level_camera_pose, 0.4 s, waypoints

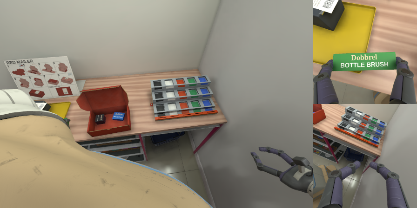R 401 488 129, -22 62 76, 88 -20 42, 22, tips 0 -19 146, 0 19 147. L -636 662 343, -19 87 46, 93 0 38, 126, tips 0 79 143, 0 -82 142. Base. Head 31 53. Camera 1615, 0 80 61, 100 0 0
R600622282478562576588480542022t500500500i500500500 L341666336481587546593500538126t500500500i500500500 B500500500 E500500

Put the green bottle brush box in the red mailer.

R600622283478562576588479543023i500501500 L341666336481587546592501538126t500487505i500521507 E496501
